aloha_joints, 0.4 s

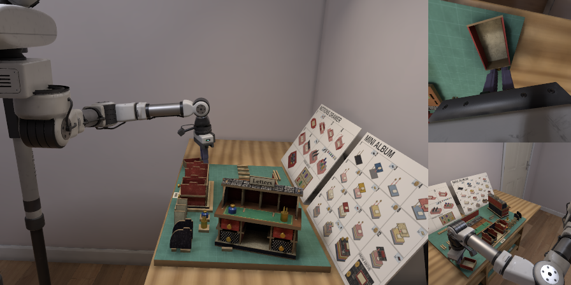R joints -81 83 84 88 99 90 161, 715 340 39, 9 2 -100, -21 98 0, 10. Torso joints 608. Base. Camera 544 -921 506, 15 94 -29, 99 -15 3
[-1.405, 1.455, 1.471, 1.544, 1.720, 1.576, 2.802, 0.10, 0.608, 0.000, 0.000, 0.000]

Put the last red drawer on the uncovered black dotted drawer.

[-1.404, 1.470, 1.458, 1.545, 1.705, 1.590, 2.800, 0.00, 0.609, 0.000, 0.000, 0.000]
